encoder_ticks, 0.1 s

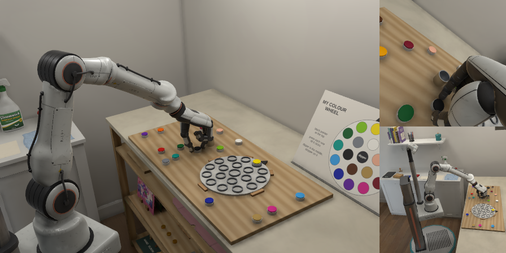R joints 4 12 112 -41 29 43, 664 -77 40, 0 0 -100, 89 -46 0, 13, tips 21 42 177, 22 91 178, 9 62 105, -14 57 94, -30 56 84. Torso joints 401. Base. Camera -442 -905 805, 71 55 -44, 58 -81 -7
2097,2187,3320,1582,2374,2533,13,21,42,177,22,91,178,9,62,105,-14,57,94,-30,56,84,401,0,0,2048

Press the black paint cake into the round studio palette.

2097,2186,3319,1583,2377,2530,0,22,51,174,23,82,176,9,62,101,-14,57,90,-29,56,81,401,0,0,2048
